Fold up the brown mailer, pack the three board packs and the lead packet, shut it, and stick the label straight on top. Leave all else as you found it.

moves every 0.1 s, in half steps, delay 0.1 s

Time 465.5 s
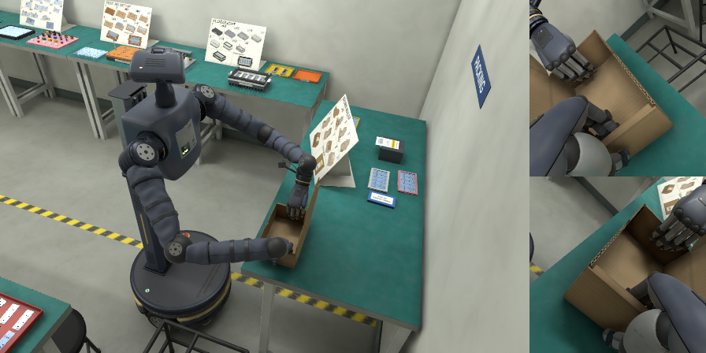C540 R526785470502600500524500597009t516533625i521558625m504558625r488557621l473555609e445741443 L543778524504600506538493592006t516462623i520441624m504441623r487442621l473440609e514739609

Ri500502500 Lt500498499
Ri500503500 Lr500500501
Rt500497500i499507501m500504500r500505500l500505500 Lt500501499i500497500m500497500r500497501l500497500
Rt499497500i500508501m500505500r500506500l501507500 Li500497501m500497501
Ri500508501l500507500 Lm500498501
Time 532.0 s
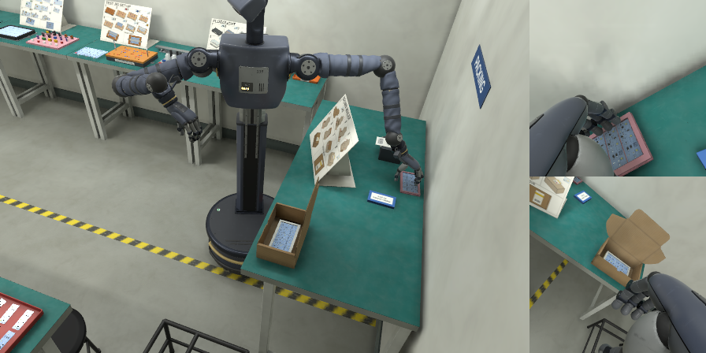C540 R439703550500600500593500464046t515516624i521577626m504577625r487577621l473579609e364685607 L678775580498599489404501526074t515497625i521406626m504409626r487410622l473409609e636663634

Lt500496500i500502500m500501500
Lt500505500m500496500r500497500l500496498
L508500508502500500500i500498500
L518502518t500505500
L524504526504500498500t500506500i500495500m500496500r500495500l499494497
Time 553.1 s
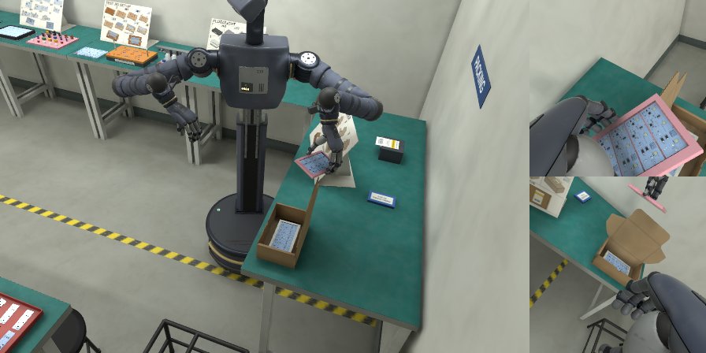C540 R439703550499600500593500464046t515516624i521577626m504577625r487577621l473579609e364686607 L554700512462592497436476573083t516502625i521404626m504404625r487404622l473407608e611686576

L402514461496504496500
L408534463494498494500
L422556467494490490500
L440578471496484486500
L460592478498480484500e442528479
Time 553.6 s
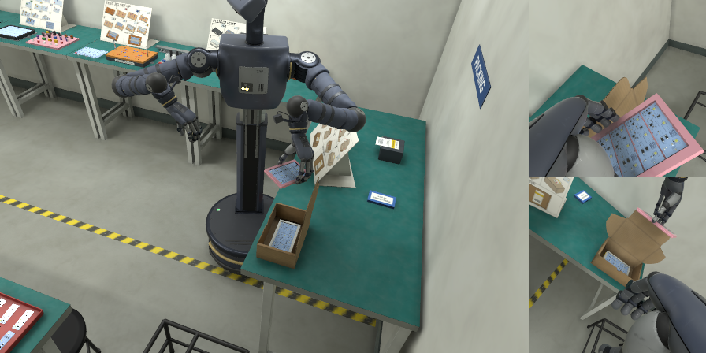C540 R439703550500600500593500464046t515516624i521577626m504577625r487577621l473579609e364686607 L530710502468595494434483573083t516502625i521404626m504404625r487404622l473407608e591690562

L478600484498474484500e450530487
L492606490500470484500e454534494
L502606494502470482500
L510604496504470482500
L516602498506468484500
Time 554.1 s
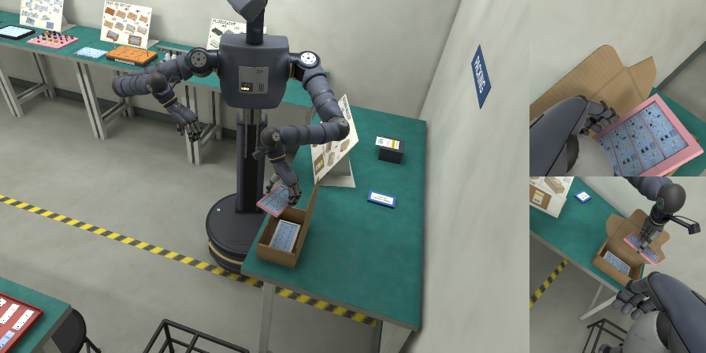C540 R439703550500600500593500464046t515516624i521577626m504577625r487577621l473579609e364685607 L526735498484598489417493556083t516502625i521404626m504404625r487404622l473407608e580698561

L522600500508466486500
L524592502508470488500e458528504
L516558502506482492500e474514500
hold
hold
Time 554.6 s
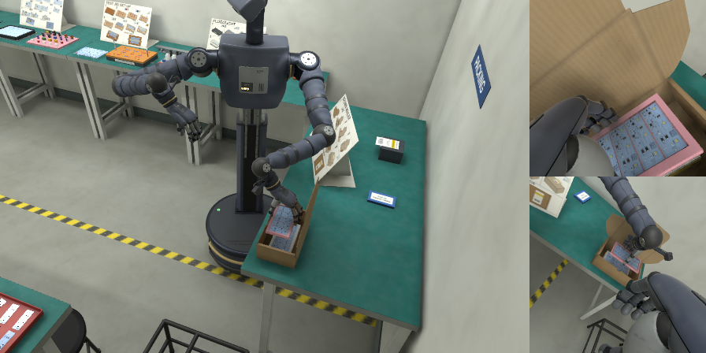C540 R439704550500600500593500464046t515516624i521577626m504577625r487577621l473579609e364686607 L532759498499600494405501531083t516502625i521404626m504404625r487404622l473407608e569706561

hold
hold
L500500500
L504520498
L514554496
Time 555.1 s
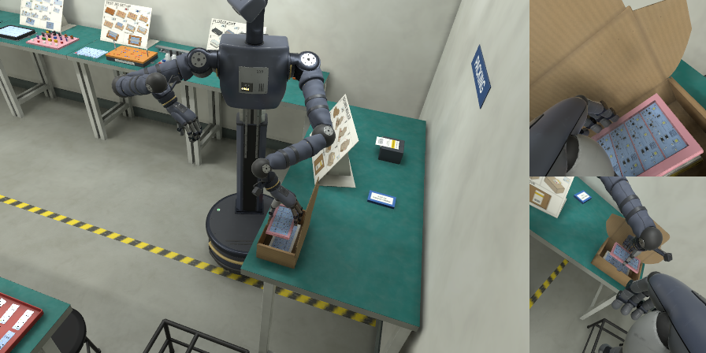C540 R439703550500600500593500464046t515516624i521577626m504577625r487577621l473579609e364686607 L532761498499600494405501532083t516502625i521404626m504404625r487404622l473407608e569707562

L516576496
L512578496
L506562498
L502536500
L500514500i501509501m500505500r500504501
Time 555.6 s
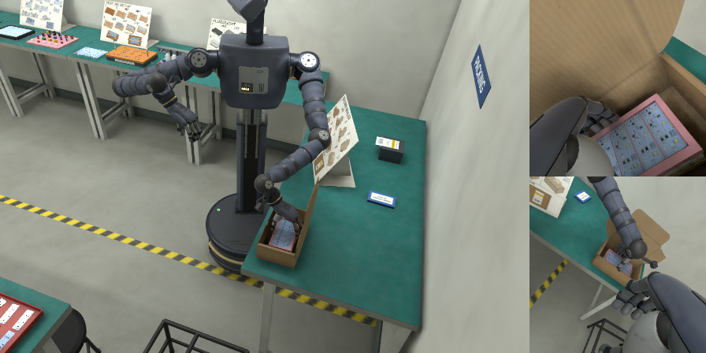C540 R439703550500600500593500464046t515516624i521577626m504577625r487577621l473579609e364686607 L535778497499600494405501532083t516502625i521404626m504404625r487404622l473407608e566713565

hold
L500500502t499485501i501508501
Lt499487501i500507501m500504500r500502500
Lt499493501i500503501m500502500r500501500
Lt500499500i499500500m500499500r500499500
Lt500501500i500499500m500499500r500499500l500499499
Lt500502500i500498500m500498500r500498500l500498499
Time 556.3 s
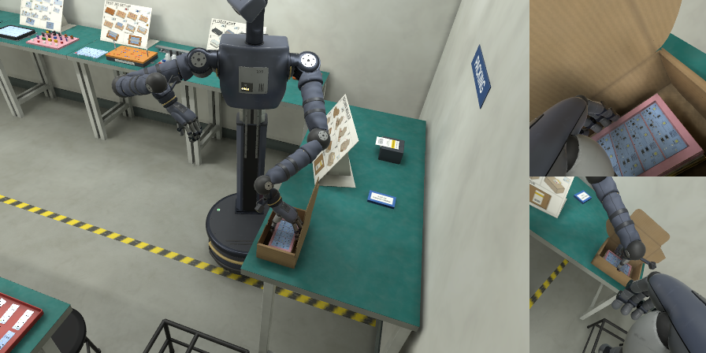C540 R439703550500600500593500464046t515516624i521577626m504577625r487577621l473579609e364686607 L535778497499600494405501532086t515504624i521403626m504403625r487403622l473407608e566713565

hold
hold
Lt500503500i500496500m500495500r500495500l500494497
Lr500495500l500492496
Lt500503500r500496500l500494497
Li500499500l500498499
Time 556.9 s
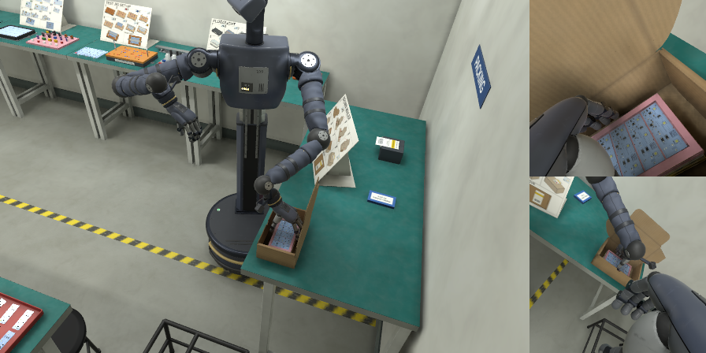C540 R439703550500600500593500464046t515516624i521577626m504577625r487577621l473579609e364686607 L535778497499600494405501532096t515509624i521398625m504397625r487397622l472397603e566713565

hold
hold
L500472500e508484492
L500446500e518476488
L502434498
L500434502500500502500
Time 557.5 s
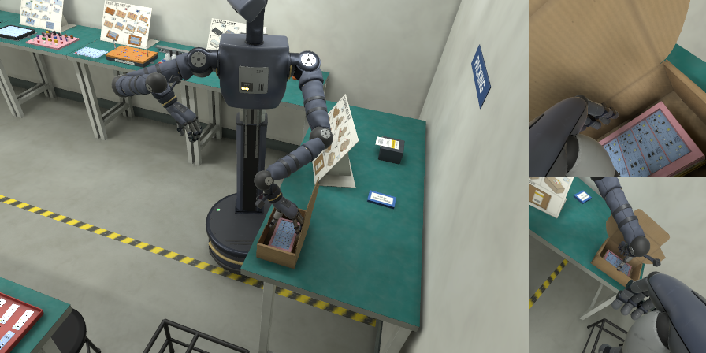C540 R439704550500600500593500464046t515516624i521577626m504577625r487577621l473579609e364686607 L535769497499600494405501532096t515509624i521397625m504397625r487397622l472398603e569709563

L490422504500508512500
L482412510498516520500m500501500
L482402514496518526500e554472503
L484400516498518528500e554470503
L490402516498520528500e550472505
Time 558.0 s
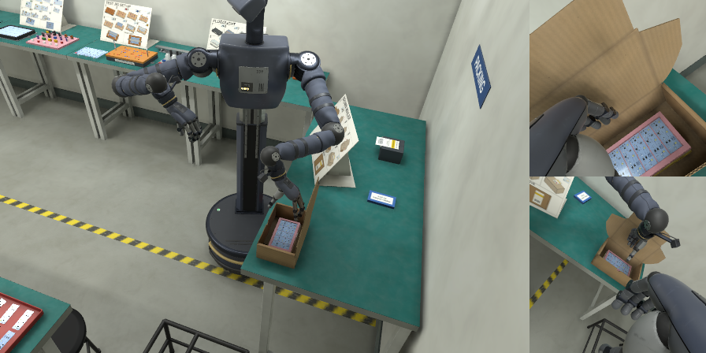C540 R439703550500600500593500464046t515516624i521577626m504577625r487577621l473579609e364685607 L530745500480598492411485544096t515509624i521397625m504398625r487397622l472398603e581703563

L494402518498520528500t500499500i500501500r500501500l500501501e548476508
L500402520498518530500e548476512
L508402522498516530500t500499500l499500500
L522404524498516528500m500501500l500501500
L534410526496514526500
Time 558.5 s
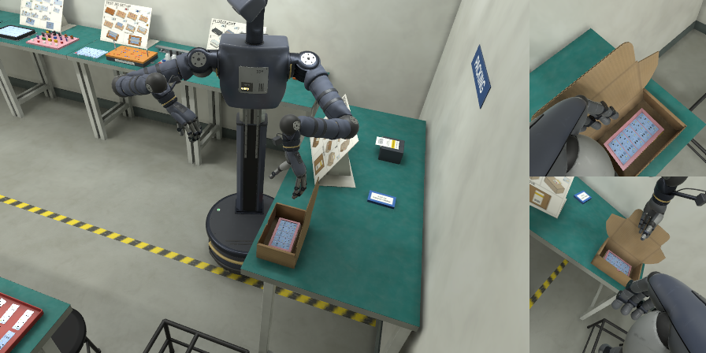C540 R439703550500600500593500464046t515516624i521577626m504577625r487577621l473579609e364685607 L530720505456590494425467557095t515508624i521398625m504398625r487398622l472398604e592698566

L548418530494514524500l500501501
L562430535494514522500t500499500i500501500m500501500r500501500
L578446535492514520500
L588462535492514516500e581486579
L594480533490516510500e581484591
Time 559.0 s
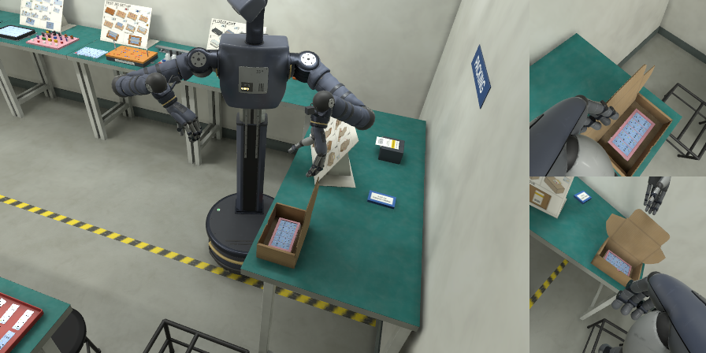C540 R439703550500600500593500464046t515516624i521577626m504577625r487577621l473579609e364685607 L548700515437578496442457570093t515507624i521399625m504399625r487398622l472400605e614693583

L598496531490518508500i500501500r500501500
L598510529490518504500
L598520527490520502500
L596532525490522500500
L592540525490524498500t500499500m500501500
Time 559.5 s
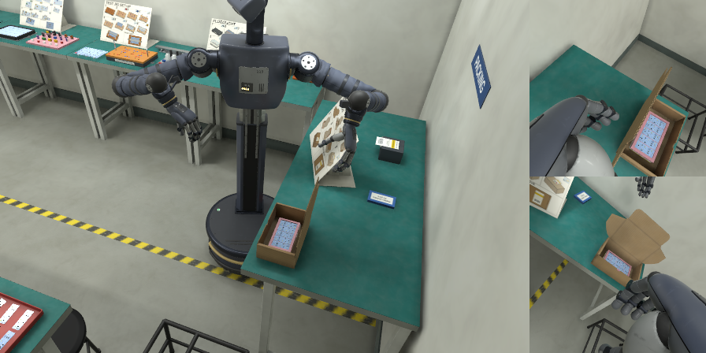C540 R439703550500600500593500464046t515516624i521577626m504577625r487577621l473579609e364686607 L574703523434575500458463583092t515507624i521400625m504399625r487399622l472400605e631686611

L588548523490526496500
L586552523490528494500m500501500
L582558523490530492500
L578562521490532492500i500501500m500501500r500501500l500501500
L574566523490532490500
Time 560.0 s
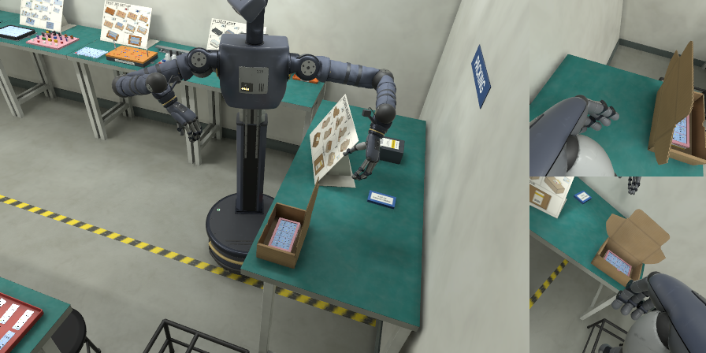C540 R439703550500600500593500464046t515516624i521577626m504577625r487577621l473579609e364686607 L597718530439579511481473594090t515506624i521401625m504400625r487399622l472400605e636673627

L572568523490534488500
L568570525492534486500
L564570527492534486500t500499500m500501500r500501500l500500501
L562570529490534484500
L560572531488532482500
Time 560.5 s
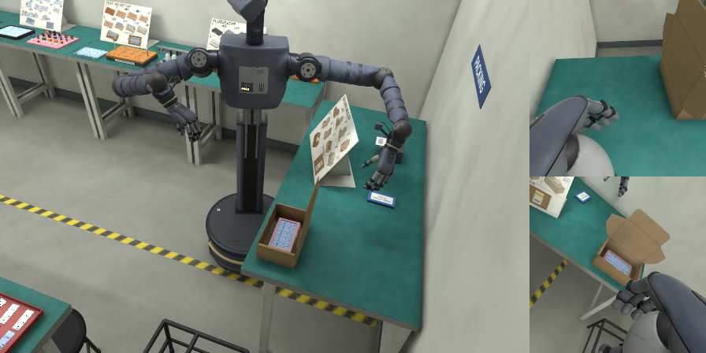C540 R439703550500600500593500464046t515516624i521577626m504577625r487577621l473579609e364686607 L616737537455587520509482598089t515505624i521401625m504401625r487401622l472401605e636675628

L558574535486530482500
L558574539486530482500
L558572543484526480500
L556570547482522480500
L557568551482518478500
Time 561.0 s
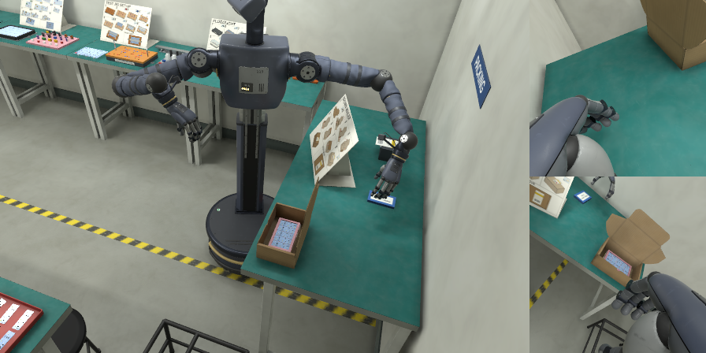C540 R439703550500600500593500464046t515516624i521577626m504577625r487577621l473579609e364686607 L633758548475596516531492595088t516505624i521401625m504401625r487401622l472401605e636676630

L555562551482512480500
L540542536486506486500
L522524520492502492500
L514514512496502494500
L512512512496500494500
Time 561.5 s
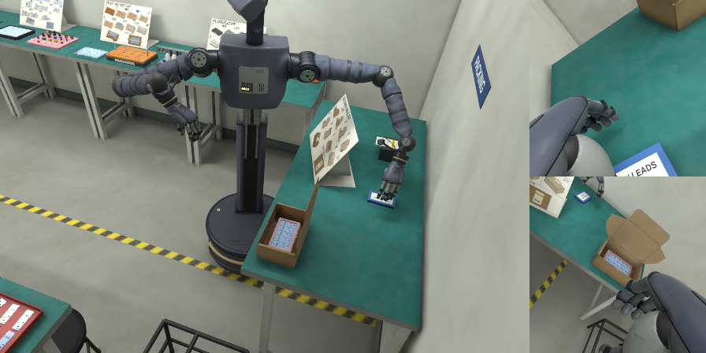C540 R439703550500600500593500464046t515516624i521577626m504577625r487577621l473579609e364686607 L643769556488599507536498593088t516505624i521401625m504402625r487401622l472401605e636672631

L512512514496500496500
L512512514496500496500
L512512512496500496500
L512514512496500496500
L512514512496500496500
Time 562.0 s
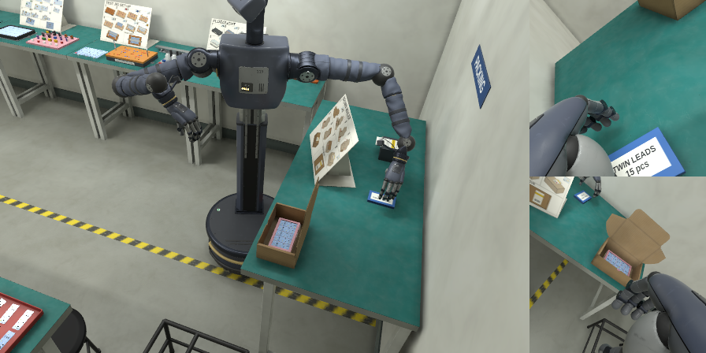C540 R439703550500600500593500464046t515516624i521577626m504577625r487577621l473579609e364686607 L646772559492600503535500594088t516505624i521401625m504402625r487401622l472401605e636671631

L510508508496500498500
L504502504
hold
hold
L502518496
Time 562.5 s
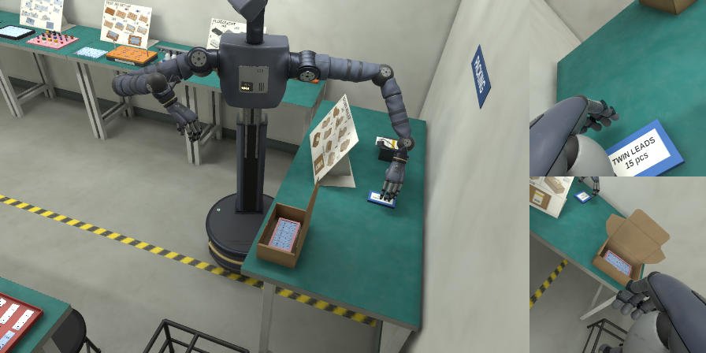C540 R439703550500600500593500464046t515516624i521577626m504577625r487577621l473579609e364685607 L647773560493600501535501594088t516505624i521401625m504402625r487401622l472401605e636671631

L504534494t500498500i500501500r500502500
L504544496t500493501i500503500m500502500l500501501e486574522
L502544498t499497500i500503500m500504500r500502500l500499500e484566516
L500536500t500496500m500502500r500503500l500503501e486548508
L498524500500500498500t500490501i500505501m500503500
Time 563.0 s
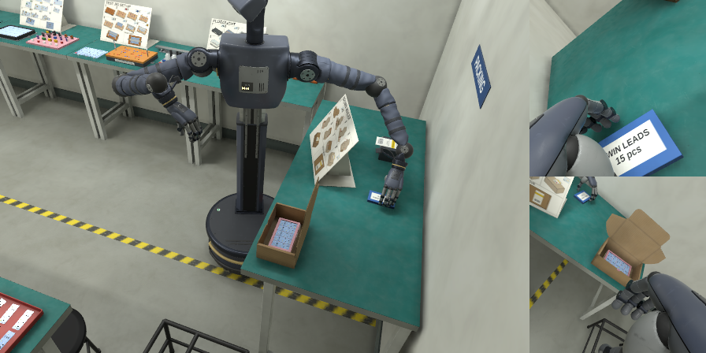C540 R439703550500600500593500464046t515516624i521577626m504577625r487577621l473579609e364685607 L648783560492600501535502594080t515500624i521405625m504404625r487404622l472402606e633689635

L498512500t500501500i500501500m500501500l500502501
hold
Lt500506499
Lt500497500i500503500m500504500r500503500
L500500500t500497500i500501500m500501500r500505500l500504502
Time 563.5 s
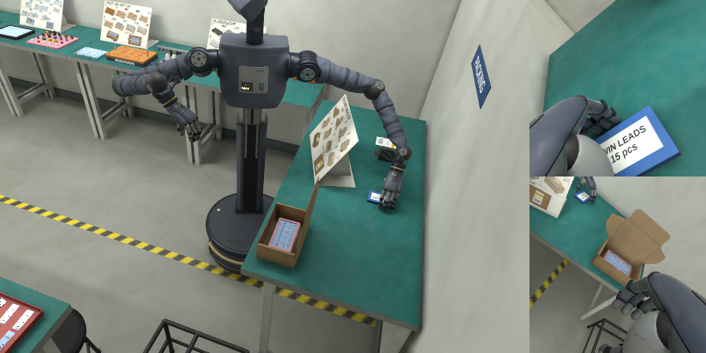C540 R439703550500600500593500464046t515516624i521577626m504577625r487577621l473579609e364685607 L648785560493600501535501594078t515500624i521407625m504406625r487406622l472404607e632690635

Lt500491500i500504500m500503500
Lt500499500i500501500m500501500
Lt500493500i500505500m500503500r500505500l500502501
Lt500501500i500501500r500501500l500501500
Li500503500m500504500l500505501
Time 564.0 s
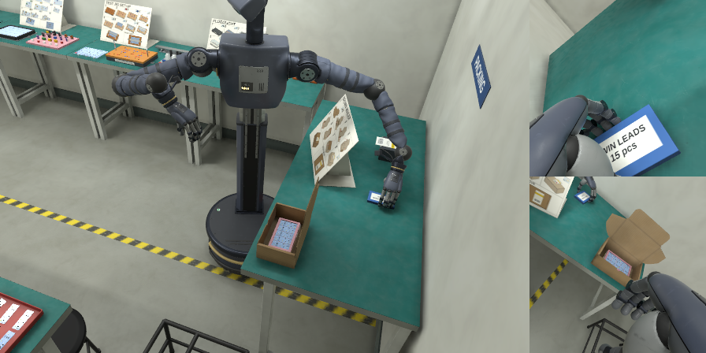C540 R439703550500600500593500464046t515516624i521577626m504577625r487577621l473579609e364685607 L648785559493600501535501594068t515494625i521411625m504410625r487411622l472409609e632690635

Li500499500m500505500
Lt500499500i500501500m499500500l500502500
Lt500491500i500503500m500501500l500498499
Lt500484500i500507500m500502500r500501500
Lt501482499i500509500m500505500r500502500
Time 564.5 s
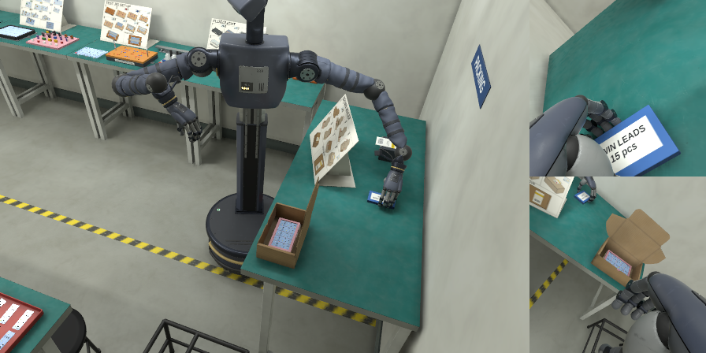C540 R439703550500600500593500464046t515516624i521577626m504577625r487577621l473579609e364685607 L648785560493600501535501594067t515493625i521412625m504411625r487411622l474417611e632690635

hold
Lt501483499i499511500m500507499l499498498
Lr500502500
hold
Lr500502500
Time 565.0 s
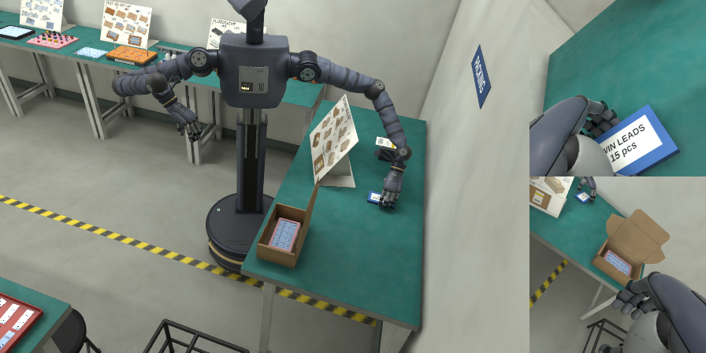C540 R439703550500600500593500464046t515516624i521577626m504577625r487577621l473579609e364685607 L648785559493600501535501594065t516492625i521412625m504412625r487412622l473416609e632690635

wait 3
L500496500
L500492500
L500482500
L496474496500500502500
L472462468508504506500t499483499i500510500e502490488
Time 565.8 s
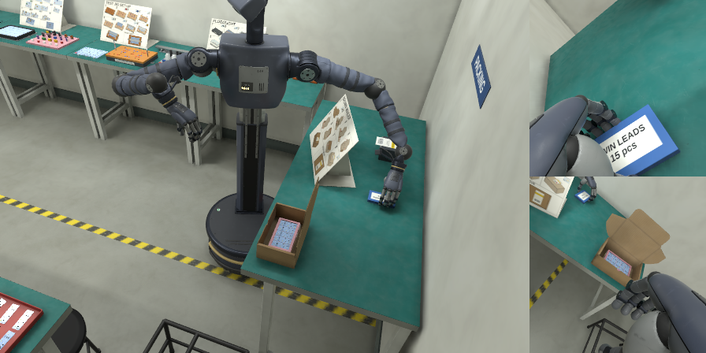C540 R439703550500600500593500464046t515516624i521577626m504577625r487577621l473579609e364685607 L648783559493600501535501594064t516492625i521412625m504412625r487412622l473415609e633688636

L449452437516506510500
L439442427520504510500
L437434435518502510500
L435428447516498508500
L432424457514494506500
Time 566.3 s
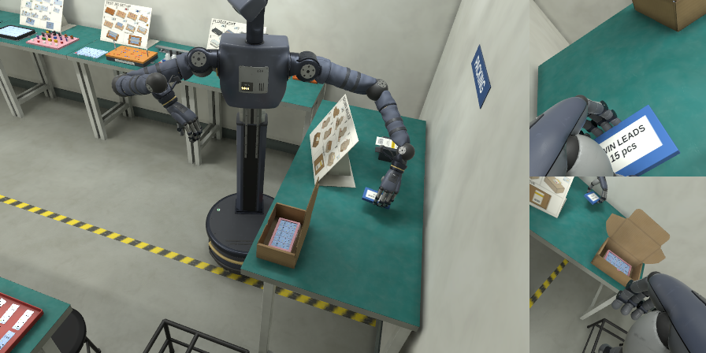C540 R439704550500600500593500464046t515516624i521577626m504577625r487577621l473579609e364685607 L633768544485598516539491592065t515492625i521413625m504412625r487412622l473415609e633686627

L432420463510488506500
L432418469508486504500
L430418475508484504500
L430418477506482504500
L430418481506480502500
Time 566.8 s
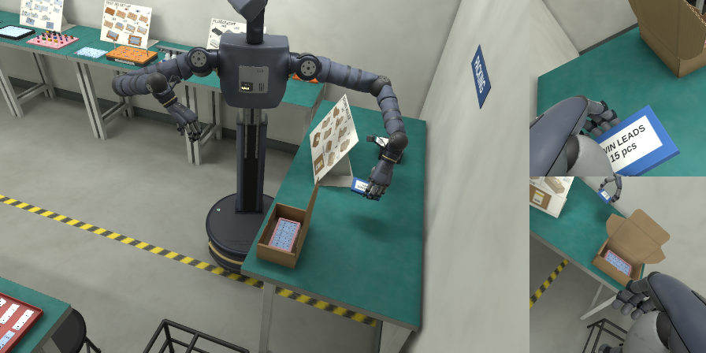C540 R439703550499600500593500464046t515516624i521577626m504577625r487577621l473579609e364685607 L616748536479595522529484594065t515492625i521413625m504412625r487412622l473415609e634681625

L430416483506478502500
L426418485504478502500
L424420485502478502500
L424422483502476502500
L422424481502474500500
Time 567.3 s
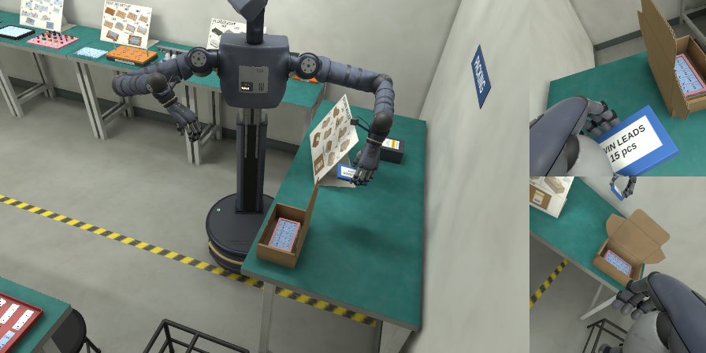C540 R439703550500600500593500464046t515516624i521577626m504577625r487577621l473579609e364685607 L595724531473594521508481598065t515492625i521413625m504412625r487412622l473415609e634680620

L420428479502472500500
L416432477502472502500
L412438475502472502500
L410444471500470500500e457514404
L408454463500470500500e449506399
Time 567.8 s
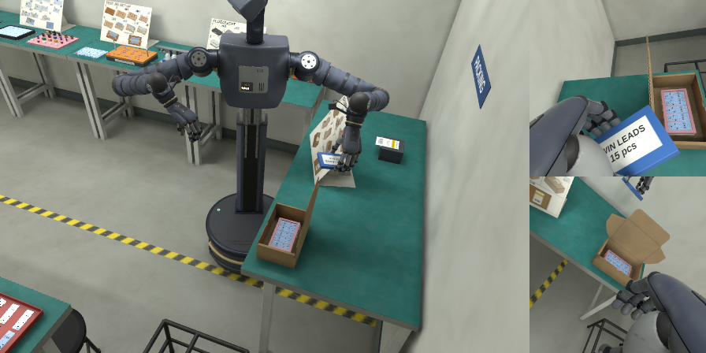C540 R439703550499600500593500464046t515516624i521577626m504577625r487577621l473579609e364685607 L572705525468594514483479596065t515492625i521413625m504412625r487412622l473415609e626688598

L406466457500470500500e437504395
L404484451498468500500
L407500447496466500500
L411520445496466500500
L419540445496466496500
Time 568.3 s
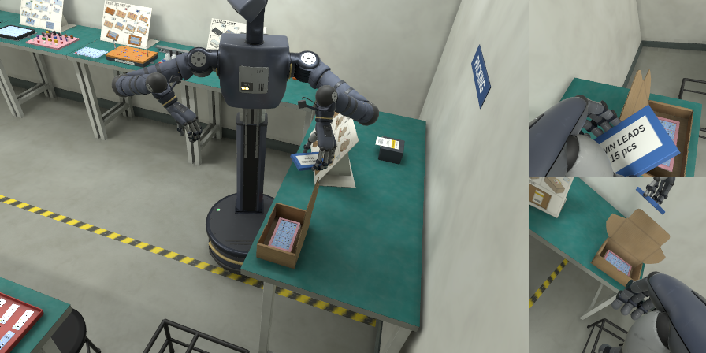C540 R439703550499600500593500464046t515516624i521577626m504577625r487577621l473579609e364685607 L546700511466594503454481587065t515492625i521413625m504412625r487412622l473415609e606690573

L431562449494466494500
L442578453494466492500t501483499r500502500
L458592462498466490500
L470602470500466488500e440532483
L482606480500468486500e446532491
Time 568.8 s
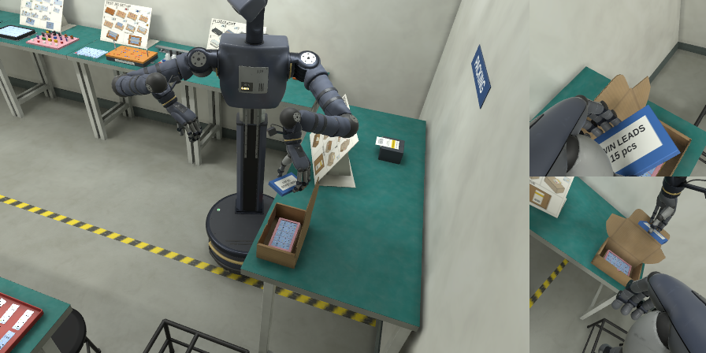C540 R439703550500600500593500464046t515516624i521577626m504577625r487577621l473579609e364685607 L531720498475596490428488568065t515492625i521413625m504412625r487412622l473415609e586698563

L490608488502468484500e446538497
L498608498504466484500e448538499
L506608504506466484500e450536501
L512602510510468484500e450532505
L514594514510470486500e452528506
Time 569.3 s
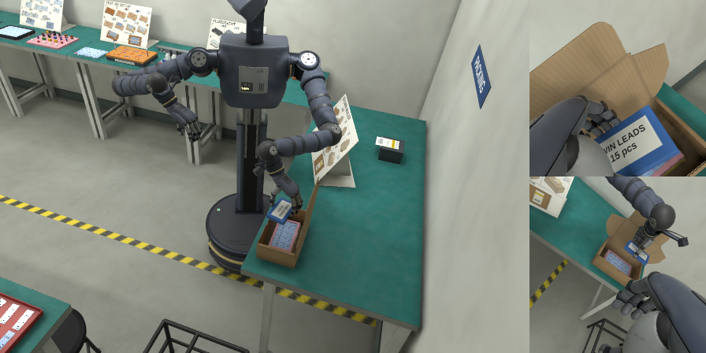C540 R439703550500600500593500464046t515516624i521577626m504577625r487577621l473579609e364685607 L530749496493599489409498542065t515492625i521413625m504412625r487412622l473415609e571707563

L510556512506482490500
L504518504502494496500
hold
hold
L510532498
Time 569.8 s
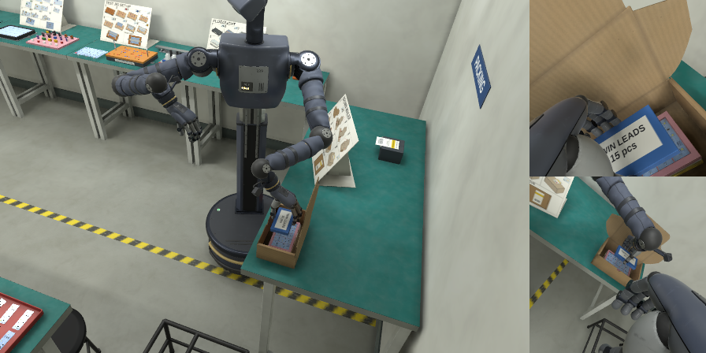C540 R439703550500600500593500464046t515516624i521577626m504577625r487577621l473579609e364685607 L532759498499600493405501531065t515492625i521413625m504412625r487412622l473415609e568709563

L518562494
L516570496
L508556498
L502538500
L498520500
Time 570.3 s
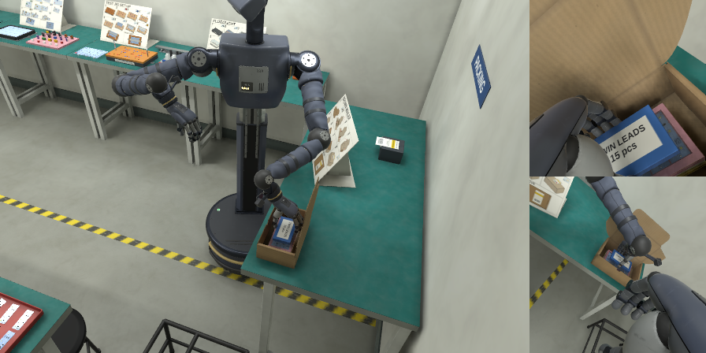C540 R439703550500600500593500464046t515516624i521577626m504577625r487577621l473579609e364685607 L535774497499600493405501531065t515492625i521413625m504412625r487412622l473415609e566714566

hold
L500502500t500487499i500508500m500504500
Lt500496500i500503500m500502500r500501500
Lt500501500i500499500m500499500r500499500l500499500
Lt500502500i500498500m500498500r500497500l500497500
Lt500502500i500496500m500496500r500496500l501498500
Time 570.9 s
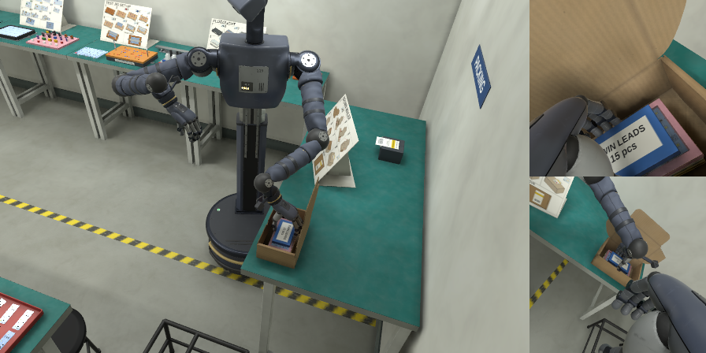C540 R439703550500600500593500464046t515516624i521577626m504577625r487577621l473579609e364685607 L535775497499600493405501532068t515494625i521411625m503411625r487411622l473414609e565715567

Lt500502500l500498500
Li500499500m500499500r500499500l500498500
Lt500502500l500496500
Lt500505500i500497500m500496500r500496500l500494498
Lt500505500i500496500l500494498
hold
